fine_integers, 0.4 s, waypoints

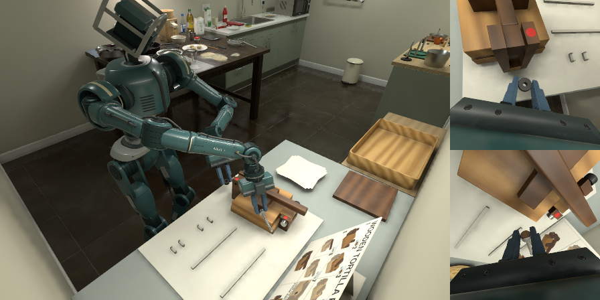R 677 -170 121, 32 -17 -93, 71 69 12, 21. L 477 -44 64, 49 -35 -80, -56 -83 1, 26. Base. Camera 850 -778 824, -37 72 -59, 89 46 1
67713,-16953,12130,11086,25444,-356,2101,47733,-4363,6432,26822,-8204,8878,2568,0,0,0

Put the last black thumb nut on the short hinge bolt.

64620,-17373,12496,5025,27547,-702,1655,49004,3324,6486,30141,-3635,5568,0,2,13,-2
